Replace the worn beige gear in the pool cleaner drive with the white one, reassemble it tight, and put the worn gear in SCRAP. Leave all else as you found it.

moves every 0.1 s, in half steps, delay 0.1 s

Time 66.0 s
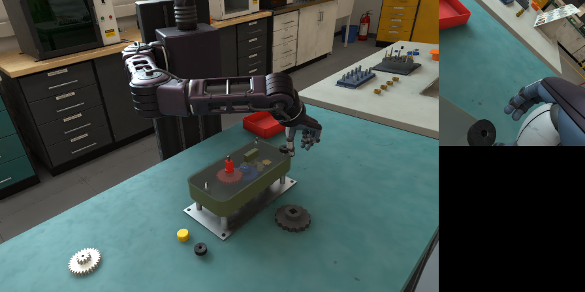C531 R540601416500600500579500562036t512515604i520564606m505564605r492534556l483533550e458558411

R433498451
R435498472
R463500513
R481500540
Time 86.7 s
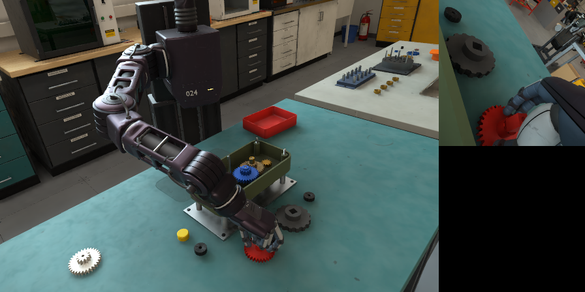C531 R510624363500600500598500480030t512518605i520561605m505561605r491534552l482533547e437568407

R501440502r500500502l500500501
R499410513t500497500i499503500m500503500r500500502
R498402533
R495414564m500503500l500500501e453438503
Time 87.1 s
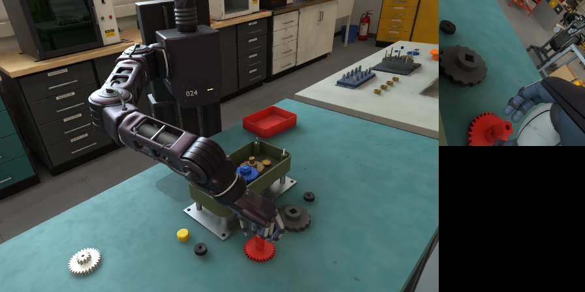C531 R510612364500600500598500480033t512517605i520562605m505562605r492534555l482533548e433560407

R492434595i500501500l500500501e438438509
R492450619l500500501e436444512
R491456628l501500501e447448515
R493462624
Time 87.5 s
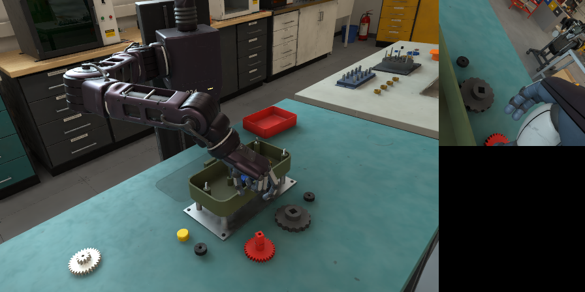C531 R508598386500600499598500480036t512515605i520564605m505564605r492534555l482533549e422549409

R494476615
R496504593l500500501
R497538563
R499556534
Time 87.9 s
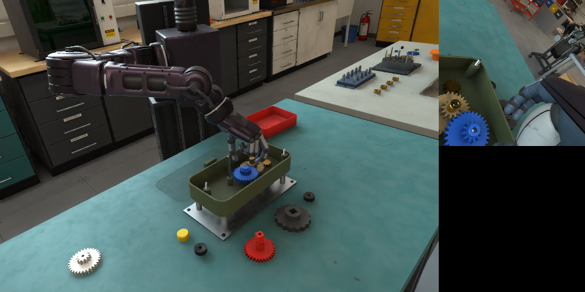C531 R506598404500600499598500480036t512515605i520564605m505564605r492534556l482533550e417545410

R500556514e504522495
R501540504t501506500i500495500m500495500e505516497
R501524502e499508498
R502512503i500495500m500495500
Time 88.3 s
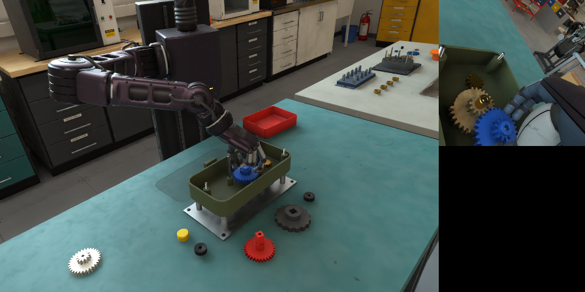C531 R506606406500600500598500480032t512517605i520561605m505562605r492534556l482533550e418549410

Rt500505500i500495500m500495500
Rt500505500i500495500m500495500
Rt500505500i500495500m500495500
Rt500500499i500494500m500500499
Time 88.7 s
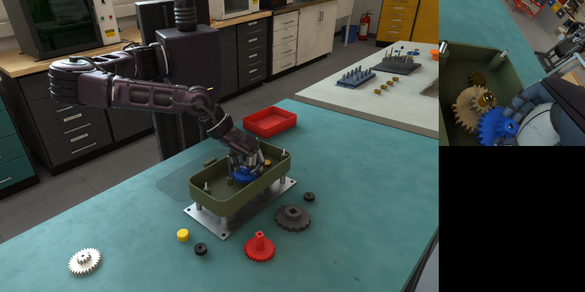C531 R506607406500600500598500480023t513521605i520556606m505557605r492534556l482533550e418549410

R501498502t500506498i500497499m500498499
R501482502t501512496i499496498m500495498r500500498l500500498
R500460500t501515496i499495498m500494498l501500498
R499446503t501511498i499496499r500500497
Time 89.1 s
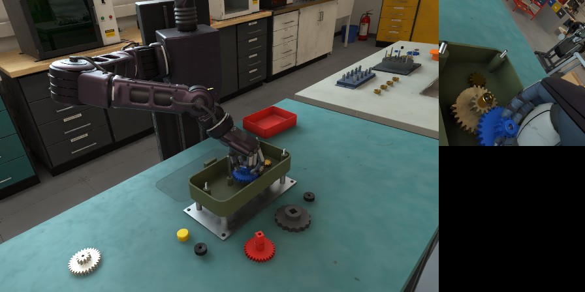C531 R506604406500600500598500480020t513523604i520555605m505556605r492534554l482533549e418547410

R502440503i499495499l501500498
R511434512t501511497r500500498
R526432524t501511497i499494498r500500498l500500498
R551458550r500500498l500500498e547462502
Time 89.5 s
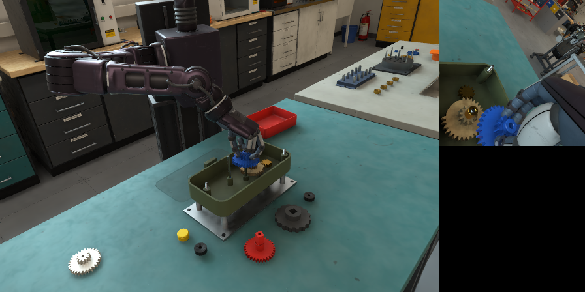C531 R508591408500600500598500480019t513523604i520555605m505556605r492533552l482533547e419541411

R575492574t501511497m500494498r500500498e578468497
R595518593t501512497i499494498r500500498l500500498e604480496
R600532596r500500498e618494499
R595544593t501513496i499493498r500501498l500501498e619510503
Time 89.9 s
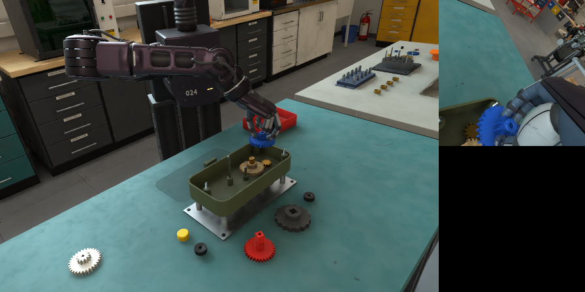C531 R522591422499600500598501480019t513523604i520555605m505556605r492533550l482533545e438537411

R585554585t501514496m500493498e612524508
R565574567r500501499e591546505
R548592549r500501499l500501499e573560504
R528604527e548572499
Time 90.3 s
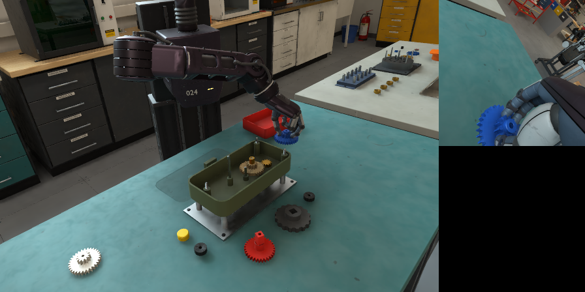C531 R538604437499600500598501480019t513524604i521555605m505555605r492534548l482534543e458544412

R512604514e527574496
R502580503
R499548503t501510497i498494498m500495498r500501500
R500522500t500503499i499498499m500498499
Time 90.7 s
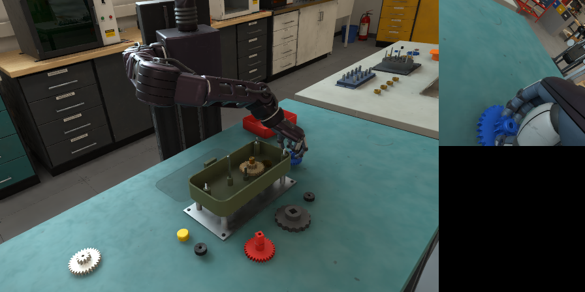C531 R540622439500600500598500480019t513524604i521555605m505555605r492535547l482535543e462556412

R498510501t500499500i500501500m500501500r500499500
Rt500497500i501503500m500503500r500499500
Rt500496500i501505500m500505500
R501500502t500492500i500509500m500508500r500500503l500499503
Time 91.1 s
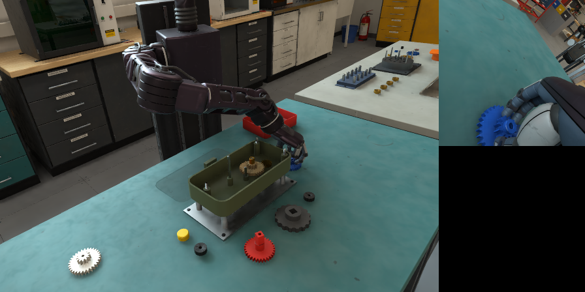C531 R540624439500600500598500480024t512521604i521557605m505558605r492534547l482535543e462557412

Rt500494500i499507500r500499503
Ri499504500m500503500r500499506l500498505
Rl500499503
R499490503
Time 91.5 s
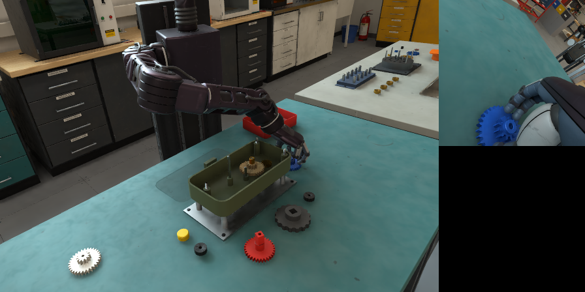C531 R540624439500600500598500480037t512515604i520564605m505564605r492533553l482533547e462557412

R499472503r500500502l501500503
R496442498t500505500i500496500m500495500r500500502
R491414494
R479402483t500505500i500496500m500495500e461424500
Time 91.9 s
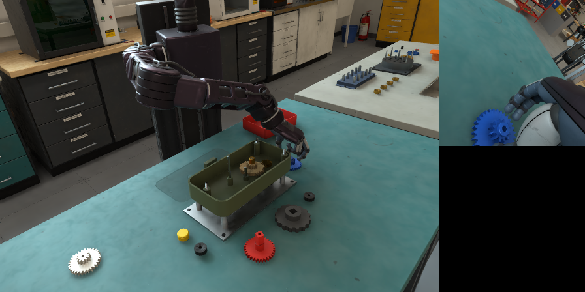C531 R540614439500600500598500480031t512518604i520562605m505561605r492533555l482533550e460550412

R461410471t500504500i500496500m500497500e444428500
R442430455t500502500i500499500m500499500
R424450443t501506499i499497500m500497499r500501498l500500498
R411466430t500501500i499500500m500499500r499500500l499500500
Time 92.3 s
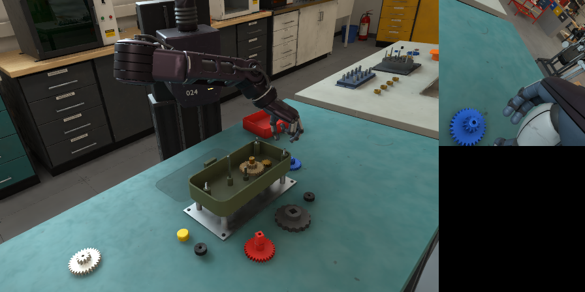C531 R531600432500600500598500480025t513521604i520559605m505558605r492533556l482533550e444539411

R405476425t500505499i499497500m500497499r500500499l500500499
R416498434t499500500i501500500m500500501r500500501l500500501e399508501
R441528453t500505499i500498500m500498500r500500499l501500499e435518501
R470548477t500497501i501500501m500501501r500500501l500500501
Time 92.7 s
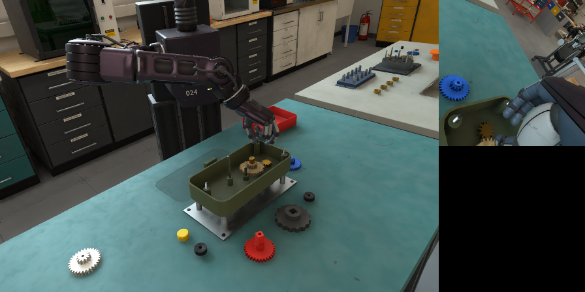C531 R512598417501600500598499480019t512525604i520557605m505556605r492534555l482533549e425540410

R490546492
R500532500t500502501i500495500m500496500l500500501
R501520502i500493499m500495500
R501510502t500505500i500493500m500495500
